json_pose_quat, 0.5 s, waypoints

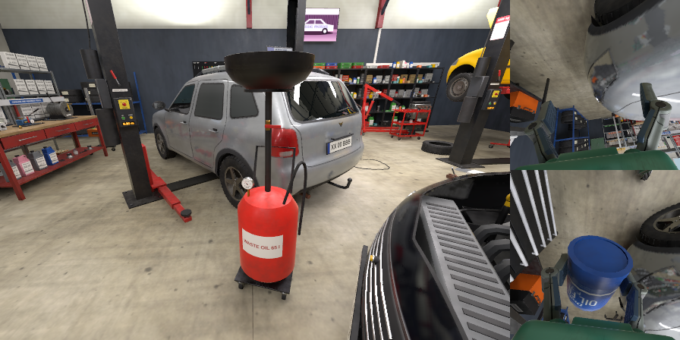R 527 -159 1030, 21 0 -98, 0 100 0, 73. L 550 222 1041, 55 10 -83, -17 99 0, 116. Base. Camera -307 6014 1409, 3 -93 -36, -100 -2 -1
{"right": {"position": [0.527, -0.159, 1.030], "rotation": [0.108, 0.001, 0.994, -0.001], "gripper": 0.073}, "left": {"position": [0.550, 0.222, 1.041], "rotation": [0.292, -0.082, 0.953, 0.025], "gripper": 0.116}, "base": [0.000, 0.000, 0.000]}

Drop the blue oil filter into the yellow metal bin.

{"right": {"position": [0.529, -0.160, 1.029], "rotation": [0.106, 0.001, 0.994, 0.000], "gripper": 0.064}, "left": {"position": [0.552, 0.221, 1.040], "rotation": [0.291, -0.082, 0.953, 0.026]}, "base": [0.088, -0.008, -0.041]}
